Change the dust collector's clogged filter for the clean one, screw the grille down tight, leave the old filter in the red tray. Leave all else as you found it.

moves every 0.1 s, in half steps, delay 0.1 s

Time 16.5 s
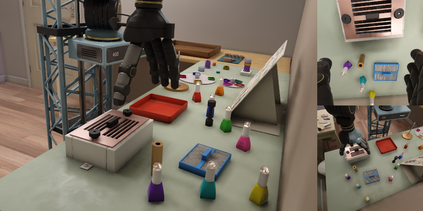C521 R495546408500600500554500584152t500408676i530590678m500590678r470590678e447410489

hold
R494500499500524500500t500503500i500497500m500497500r500497500
R486502498500564500500t500507500i500493500m500493500r500493500
R482502498500590500500t500510500i500490500m500490500r500490500
R480502498500596500500t500510499i500490499m500490499r500490499
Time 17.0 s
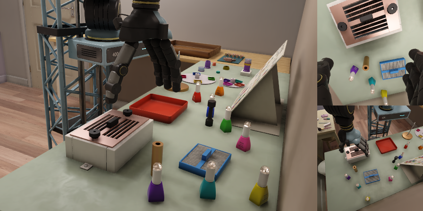C521 R493547408500600500583500556145t500414677i530583679m500583679r470583679e450409490

R478502497500596500500t500509499i500490499m500490499r500490499
R478502497500596500500t500508500i500490500m500490500r500490500
R480502498500596500500t500507500i500489500m500489500r500489500
R480502496500596500500t500507500i500489500m500489500r500489500
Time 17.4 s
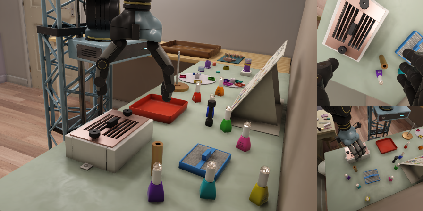C521 R488547407500600500599500487122t500424676i530570678m500570678r470570678e455408493

R478502495500594500500t500507500i500488500m500488500r500488500
R478502497500594500500t500507499i500489500m500489500r500489500
R480500498500596500500t500508499i500489500m500489500r500489500
R480500498500596500500t500509499i500489500m500489500r500489500
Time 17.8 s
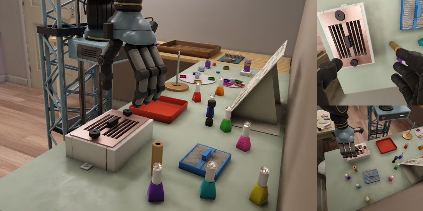C521 R484548406501600500566500424101t500432676i530556678m500556678r470556678e459407494

R480502498500596500500t500510500i500488500m500488500r500488500
R480504498500596500500t500510500i500488500m500488500r500488500
R480502498500596500500t500511500i500488500m500488500r500488500
R478502497500596500500t500510500i500488500m500488500r500488500
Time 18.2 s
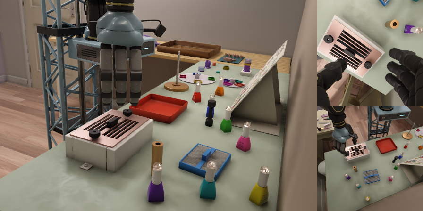C521 R479548405500600500499500400076t500443676i530543678m500543678r470543678e464407496

R478502497502594500500t500510500i500488500m500488500r500488500
R478502497502594500500t500511500i500489500m500489500r500489500
R480504496500596500500t500512500i500495500m500495500r500495500
R480504498500596500500t500512500i500496500m500496500r500496500e520504500
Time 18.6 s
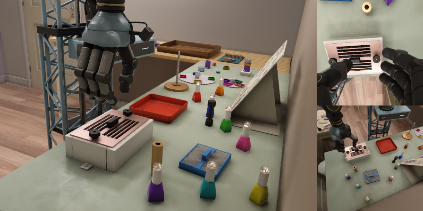C521 R475549405501600500433500426052t500455676i530530678m500530678r470530678e470408496

R480502498500596502500t500512500e520504500
R478502497500596502500t500508500i500499500m500499500r500499500e524506501
R480502498500596500500t500507498i500495499m500495499r500495499
R478502495500598500500t500501500i500499500m500499500r500499500
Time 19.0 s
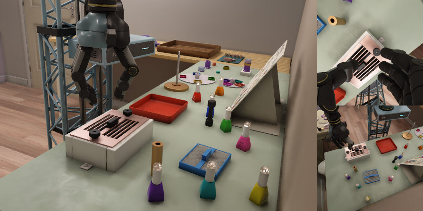C521 R470549404500600500401500489039t500466676i530528678m500528678r470528678e474410496

R476502495500600500500t500503500
R478504497500600500500t500505500i500498500m500498500r500498500
R484502498500582500500t500500501i500501500m500501500r500501500
R492500499500542500500t500502500
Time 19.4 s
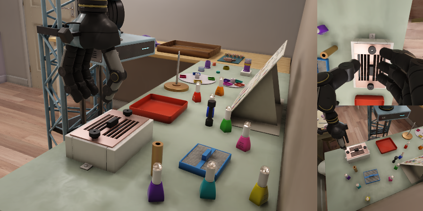C521 R466550403501600500417501556034t500469675i530526678m500526678r470526678e481412496

hold
Rt500501500
hold
R500506502500512500500
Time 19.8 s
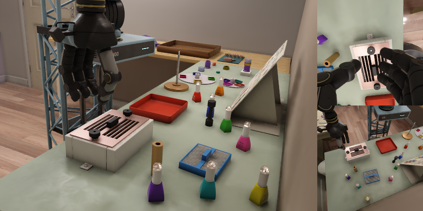C521 R466550403500600500420501560035t500469676i530528678m500528678r470528678e481412496

R498520504500540500500
R497534506500566500500
R500544504502582500500
R500550502502588500500
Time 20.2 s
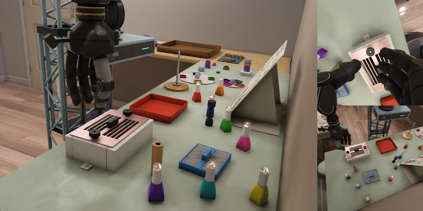C521 R465556404500600500453500588035t500469676i530528678m500528678r470528678e488416493

R500552500500590502500
R500550500500586502500
R502544502500578500500
R500532500500558500500e542536487
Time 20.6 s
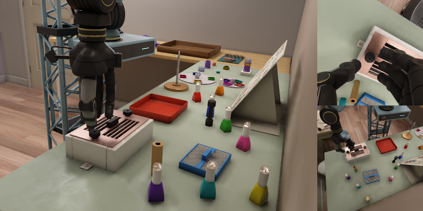C521 R465567404500600500515500599035t500469676i530528678m500528678r470528678e499426488

R500514500500528500500e527522495
R500502500
hold
hold
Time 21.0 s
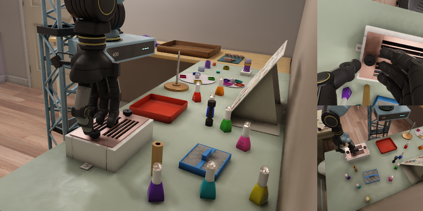C521 R465569404500600500527500596035t500469676i530528678m500528678r470528678e503428488

R500516500e517516494
R500532498498500500500e530532486
R500532498e524528487
R498520500e509514491
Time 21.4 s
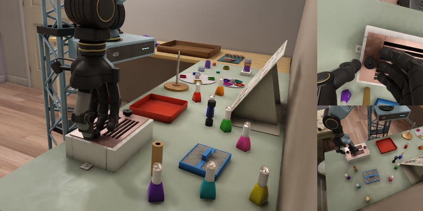C521 R465574404500600500527500596035t500469676i530528678m500528678r470528678e507433485

R498508502e501504494
Re498502498
R500504500
Ri500501501m500501501
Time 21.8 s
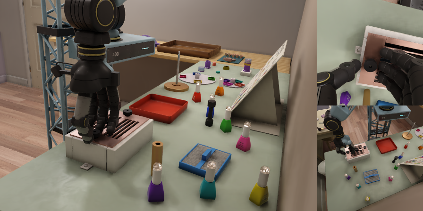C521 R465574404500600500527500596035t500469676i530527677m500527678r470528678e507434485

R500504500500500500500t500501501i500500501m500500501r500499501
R500500498502500500500t500505500i500496500m500496500r500496500
R498498496t500508500i500493500r500492500
R498496496502500500500t500506500i500495500m500495500r500495500
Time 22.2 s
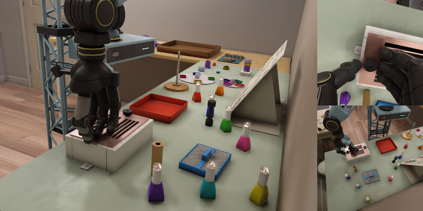C521 R465574404500600501527499596029t500473676i530524678m500525678r470524678e507434485

R498496500t500505500i500496500m500500501r500495500
Rt500504500i500496500m500500499r500496500
Rt500504499i500499500m500497499r500498500
R500500500500494500500t500508497i500497499m500494498r500497499
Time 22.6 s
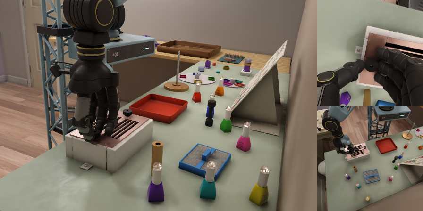C521 R465574403500600502527499596025t500478676i530520678m500526678r470519678e507434484

R502500500500460500500t500511495i500496498m500492498r500496498
R502498500500424500500t500511495m500492498
R502498502500406500500t500513495i500495498m500490497r500495498
R502498502500402500500t500514495i500495499m500488497r500495499
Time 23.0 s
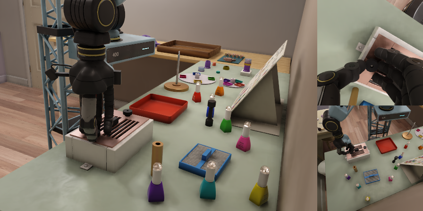C521 R465574403499600502481498598022t500480675i530516676m500525678r470515676e501430484

R500498502500400500500t500515494
R500496504500400500500r500497499
R500496504500400500500i500498499m500487496
R498498504500398500500t500514495i500499500
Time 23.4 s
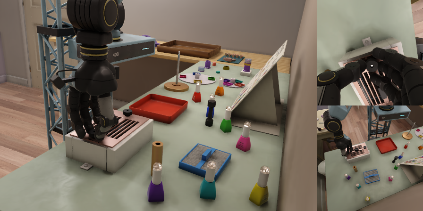C521 R466574403498600501419498559021t500481675i530512675m500525678r470511675e491425483

R498496504500398500500
R496496503500398500500m500487497
R496498503500398500500t500513495m500488497r500500501
R494498503500398500500t500512495i500501500m500489497r500501501
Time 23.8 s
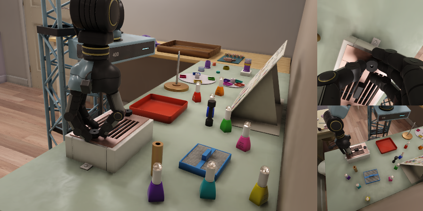C521 R466574404498600500401498487021t500480675i530511675m500525679r470511675e481421483

R494496501500398500500t500511496i500502501
R494498501500398500500t500510496m500490497r500502500
R494498499500398500500i500502501e436486494
R492496499500398500500t500509497m500491498r500502501
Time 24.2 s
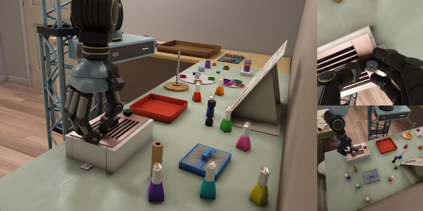C521 R466574405498600499437498422021t500480675i530513676m500524679r470512676e470418482

R492498499500398498500
R494498497500398500500t500510496
R494498497500398500500
R494498497500398500500i500501500
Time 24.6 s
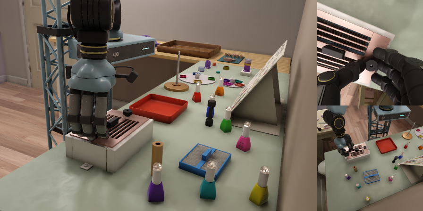C521 R465574405499600498508498400021t500479675i530514676m500524679r470514677e458416481

R495498495500398500500t500509497m500492497
R495498495500398500500
R495498495500398500500
R497498496500400500500t500510497i500499500m500491497r500499500
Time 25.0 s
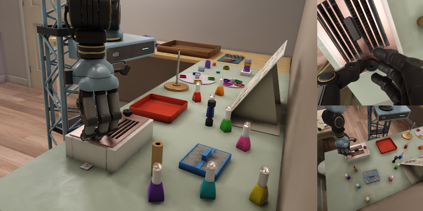C521 R465574405501600499575499434022t500480675i530514676m500525679r470514677e448417479

R497496496500400500500t500509497m500490497
R499498494500398500500
R498498496500398500500
R500498496500398500500t500507498i500501501m500490498
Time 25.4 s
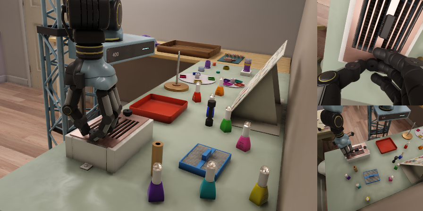C521 R464574404501600500600499503021t500481675i530514676m500525679r470513677e437418477

R500498496500398500500t500506498m500491498r500501500
R500498496500398500500t500505499
R500498498500398500500t500504499i500501501m500492498r500502501
R500498498500398500500t500503499i500502500e449518488
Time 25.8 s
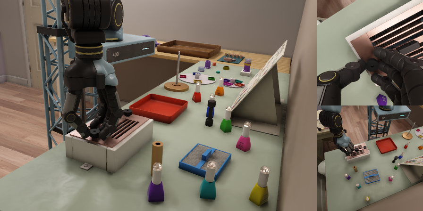C521 R465574404501600501570498572022t500480676i530515677m500526679r470514677e427421475

R500498500500400502500t500502499i500502500m500493498r500502501
R500500500500400502500t500501499i500502500r500502500
R502498502500400500500m500494498
R500498502502398500500t500501499m500497499
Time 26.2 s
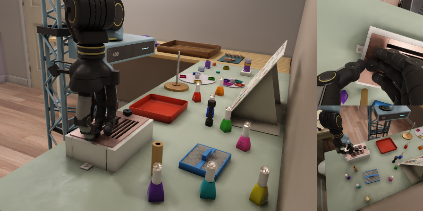C521 R465573403500600501501499600023t500479676i530517677m500525679r470516677e418425473

R500500502500398500500t500501500i500499500m500501500r500499500e449528490
R500500500500418500500t500501500i500499500r500499500
R498498500500458500500t500501500i500501500m500502500r500500501
R500500502t500500499m500502500r500501500
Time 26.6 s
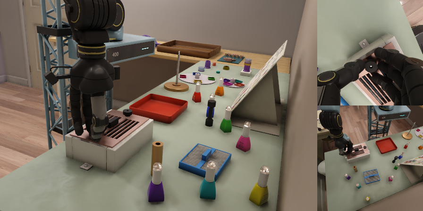C521 R465573403499600501447498585025t500478677i530517677m500526679r470516677e409430471

Rt500499499i500503500m500503500r500502500
Rt500494499i500506500m500506500r500506500
Rt500492499i500508500r500510500
Rt500493500i500507501m500503500
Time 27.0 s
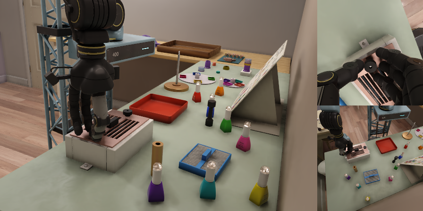C521 R465573404499600501447498585034t500473676i530522677m500531679r470521678e410430471

Rt500497500m500499499
R502500500500504500500i500503500m500497499
R502498502500536500500m500497499
R502498502500574500500i500501500m500497500r500501501
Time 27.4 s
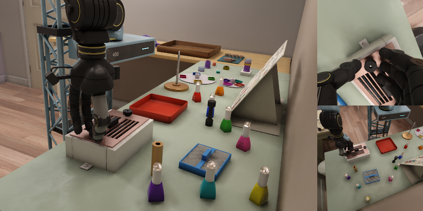C521 R465573404499600501457498590036t500470676i530527678m500530678r470526678e411429472

R502498502500594500500
R502498502500600500500
R500498502500602500500
R500498502500602500500
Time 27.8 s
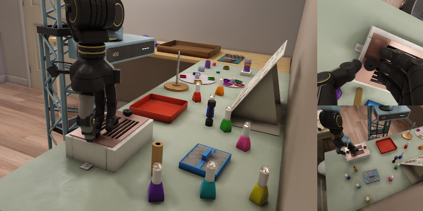C521 R465573404500600502528498596034t500470676i530527678m500528678r470527678e421423474

R500500500500600500500
R500500500500600500500
R502500500500600500500
R502500500498600500500
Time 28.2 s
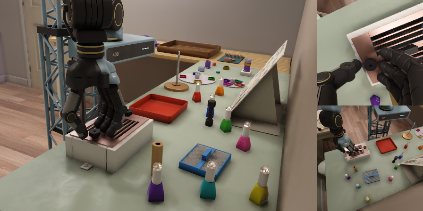C521 R465573404501600501587498550034t500470676i530527678m500528678r470527678e431420476

R500498500498600500500e541488509
R500498500500602500500
R498500500500602500500
R502500500500600500500
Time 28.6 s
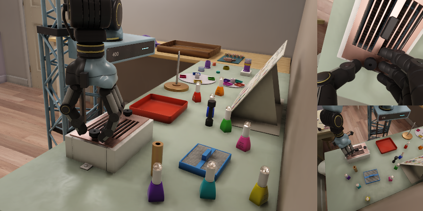C521 R465573404501600499597498476034t500470676i530527678m500528678r470527678e441417478

R500500502500600500500
R500500502500600500500
R500500500500600500500
R500500500500602500500
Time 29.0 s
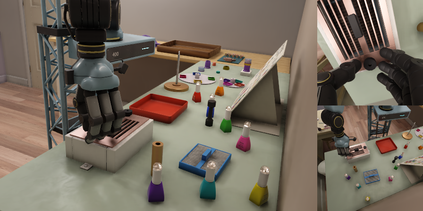C521 R465573404501600498554498416034t500470676i530527678m500528678r470527678e451416480

R500500500500602500500
R500500500500600500500
R500498500500600500500
R500500500500600500500
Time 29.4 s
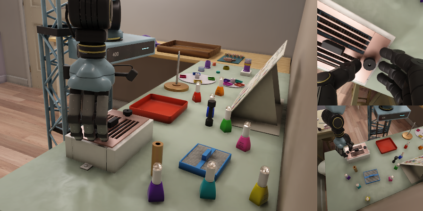C521 R465573404500600498481498402034t500470676i530527678m500528678r470527678e462416481

R500500500498600500500
R500500502500600500500
R500500502500600500500
R500502500500602500500
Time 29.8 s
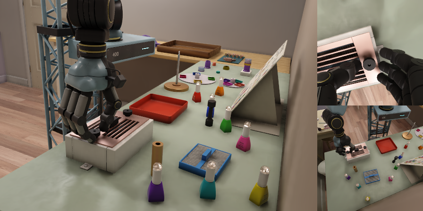C521 R465573404499600499419498442034t500470676i530527678m500528678r470527678e473418482

R502500500500602500500
R500500500500600500500e546514504
R500500500500600500500
R500500500500600500500
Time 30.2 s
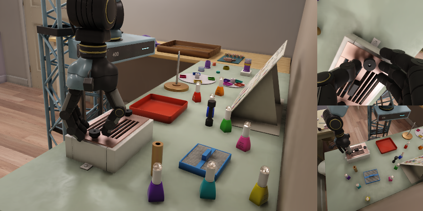C521 R465573404499600500401499514034t500470676i530527678m500528678r470527678e483421483

R502500500500600500500
R500500500500600500500
R500500500502600500500
R500500500502600500500
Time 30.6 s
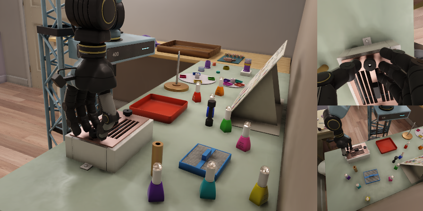C521 R465573404499600501438499578034t500470676i530527678m500528678r470527678e494426484

R500502500500598500500
R500502500500596500500t500503500i500497500m500496500r500496500
R500502500500596500500t500506500i500495500m500495500r500494500
R500502498500584500500t500504500i500495500m500495500r500494500
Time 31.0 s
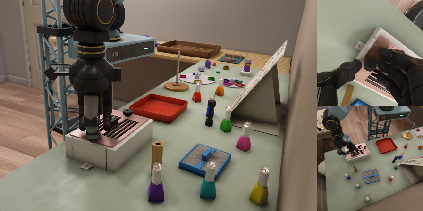C521 R465573404500600501506499600029t500472676i530525678m500525678r470524679e504432485

R498502500500548500500t500504500i500495500m500495500r500494500
Rt500504500i500495500m500498500
Rt500504500m500499499
Rt500501500i500499500m500498499
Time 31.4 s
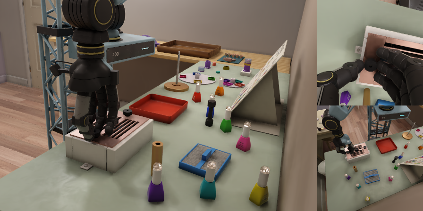C521 R465573404501600501527499596023t500477676i530519678m500523679r470519679e507434485

R500500498500488500500t500504498i500499499m500495498r500497498
R502500500500452500500t500508497i500497498m500492498r500495498
R502502500500418502500t500510496i500495498m500491498r500494498
R502500500500404502500
